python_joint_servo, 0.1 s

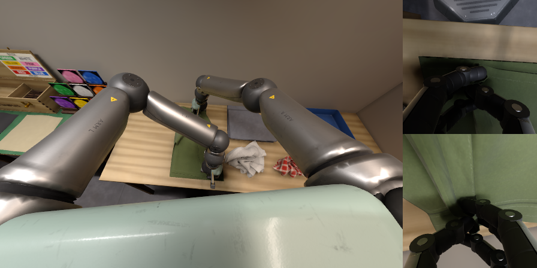R joints 79 -1 -117 40 -47 2 58, 732 -37 792, 33 8 -94, 15 98 14, 1, tips 0 -4 141, 23 -2 144, 0 15 149, -23 -12 140. L joints 85 -9 -121 104 -62 -12 101, 311 -70 790, 0 0 -100, 18 98 0, 0, tips 0 4 142, 23 10 140, 0 -12 149, -23 9 141. Torso joints 766. Base. Head -5 58. Camera 124 -6 1478, 52 -5 -85, -9 -100 0
right.servo_j([1.377, -0.015, -2.046, 0.692, -0.814, 0.029, 1.019])
right.gripper.move(0.001)
right.move_thumb(0.000, -0.004, 0.141)
right.move_index(0.023, -0.002, 0.144)
right.move_middle(0.000, 0.015, 0.149)
right.move_ring(-0.023, -0.012, 0.140)
left.servo_j([1.489, -0.157, -2.111, 1.814, -1.077, -0.204, 1.761])
left.gripper.move(0.000)
left.move_thumb(0.000, 0.004, 0.142)
left.move_index(0.023, 0.010, 0.140)
left.move_middle(0.000, -0.012, 0.149)
left.move_ring(-0.023, 0.009, 0.141)
torso.move(0.766)
base.move(0.000, 0.000, 0.000)
head.move(-0.086, 1.014)

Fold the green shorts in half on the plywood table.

right.servo_j([1.380, -0.006, -2.044, 0.707, -0.814, 0.023, 1.020])
right.gripper.move(0.000)
right.move_thumb(0.000, 0.013, 0.131)
right.move_index(0.023, -0.009, 0.140)
right.move_middle(0.000, -0.007, 0.140)
right.move_ring(-0.023, -0.012, 0.139)
left.servo_j([1.489, -0.160, -2.109, 1.814, -1.079, -0.202, 1.764])
left.move_thumb(0.000, -0.013, 0.131)
left.move_middle(0.000, 0.011, 0.139)
left.move_ring(-0.023, 0.010, 0.139)
